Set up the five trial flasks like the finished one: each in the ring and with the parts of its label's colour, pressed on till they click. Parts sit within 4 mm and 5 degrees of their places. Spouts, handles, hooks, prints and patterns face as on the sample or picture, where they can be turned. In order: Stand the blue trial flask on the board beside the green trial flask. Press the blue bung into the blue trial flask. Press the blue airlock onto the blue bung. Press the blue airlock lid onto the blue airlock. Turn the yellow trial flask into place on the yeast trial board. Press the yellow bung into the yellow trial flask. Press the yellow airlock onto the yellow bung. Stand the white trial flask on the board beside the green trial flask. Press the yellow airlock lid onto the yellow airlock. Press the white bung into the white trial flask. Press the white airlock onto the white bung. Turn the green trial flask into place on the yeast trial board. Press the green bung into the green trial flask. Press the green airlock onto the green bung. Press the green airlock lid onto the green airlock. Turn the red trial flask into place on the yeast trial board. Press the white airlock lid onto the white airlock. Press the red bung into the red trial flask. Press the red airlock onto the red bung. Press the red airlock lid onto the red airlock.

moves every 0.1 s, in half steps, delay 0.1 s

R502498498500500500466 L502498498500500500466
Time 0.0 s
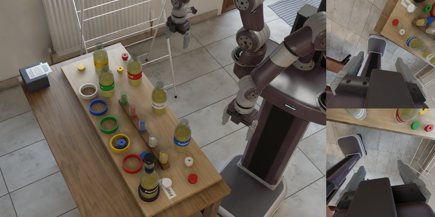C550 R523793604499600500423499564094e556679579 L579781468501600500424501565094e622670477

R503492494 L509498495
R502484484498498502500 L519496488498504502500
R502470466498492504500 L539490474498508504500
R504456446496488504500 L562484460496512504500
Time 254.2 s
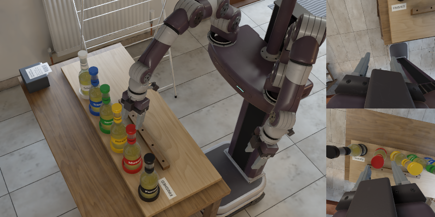C550 R481786479486597480421501561060e529698537 L589784440480598498482499598060e614672481

R521480611509508494500
R522490614509508494500
R521496611509508494500
R520498613510508492500
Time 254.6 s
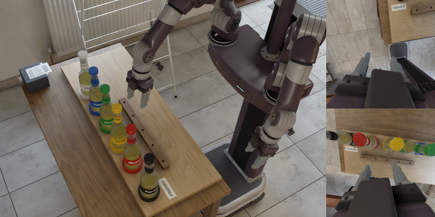C550 R484782501489598486425501566060e533686549 L589784440480598498482499598060e614672481

R520498613510508492500
R522500614510508492500
R523502612510508492500
R523502612509508494500
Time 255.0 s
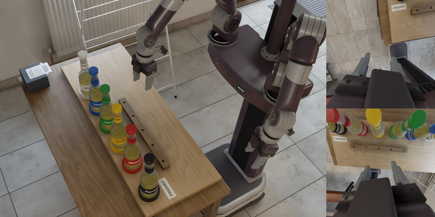C550 R488782525493599492429501570060e536680561 L589784440480598498482499598060e614672481

R522504607509508494500
R519506596507506492500
R514508569506504494500
R509508543505504496500
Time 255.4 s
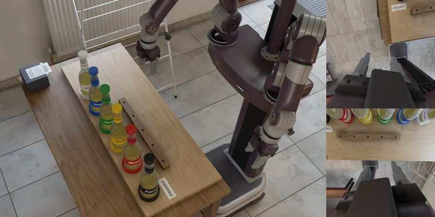C550 R492783547498600497433501574060e538676570 L589784440480598498482499598060e614672481

R504504521
hold
hold
hold
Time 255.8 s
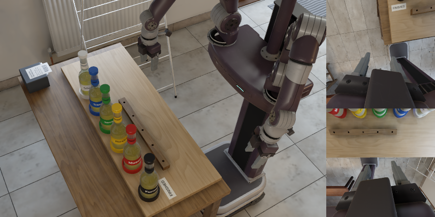C550 R493784553500600499434501575060e538676572 L589784440480598498482499598060e614672481

hold
hold
hold
hold
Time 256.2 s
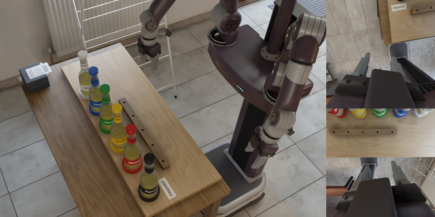C550 R493784553500600499434501575060e538676572 L589784440480598498482499598060e614672481

hold
hold
hold
hold
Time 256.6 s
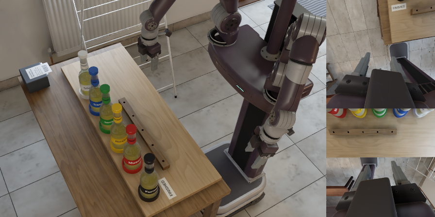C550 R493784553500600499434501575060e538676572 L589784440480598498482499598060e614672481

done
